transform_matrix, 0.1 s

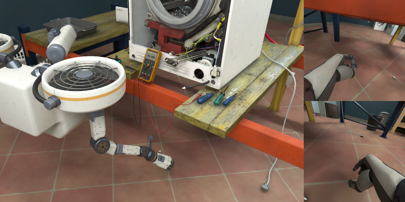R 315 -450 63, 46 0 -89, 18 -98 10, 18, tips 15 23 124, 15 70 125, 6 44 74, -10 40 66, -22 39 59. L 298 71 256, 26 -67 -70, -95 -29 -9, 0, tips 33 -78 94, 28 -110 122, 6 -40 64, -10 -38 59, -22 -38 55. Camera -779 -915 1238, 75 39 -53, 47 -88 1
right matrix: 0.867 0.184 0.463 0.315 0.208 -0.978 -0.001 -0.450 0.453 0.097 -0.886 0.063; gripper: 0.018; thumb: 0.015 0.023 0.124; index: 0.015 0.070 0.125; middle: 0.006 0.044 0.074; ring: -0.010 0.040 0.066; little: -0.022 0.039 0.059
left matrix: 0.143 -0.954 0.263 0.298 -0.686 -0.287 -0.669 0.071 0.714 -0.085 -0.695 0.256; gripper: 0.000; thumb: 0.033 -0.078 0.094; index: 0.028 -0.110 0.122; middle: 0.006 -0.040 0.064; ring: -0.010 -0.038 0.059; little: -0.022 -0.038 0.055

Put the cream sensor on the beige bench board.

right matrix: 0.848 0.210 0.486 0.350 0.216 -0.975 0.045 -0.411 0.484 0.067 -0.873 0.049; thumb: 0.015 0.024 0.124; middle: 0.006 0.044 0.075; ring: -0.010 0.040 0.065; little: -0.021 0.039 0.059
left thumb: 0.033 -0.078 0.095; ring: -0.010 -0.037 0.059
